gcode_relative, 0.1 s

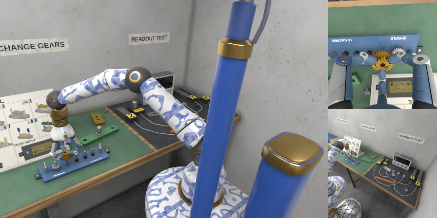R 544 309 64, -3 0 -100, 53 85 -2, 27, tips 0 -22 131, 21 10 131, -18 10 130. Base. Camera -292 498 704, 68 -58 -45, -62 -78 7

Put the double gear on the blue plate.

G91 G1 X0.0 Y0.2 Z-6.6 A0.0 B0.0 C0.0 S12.8
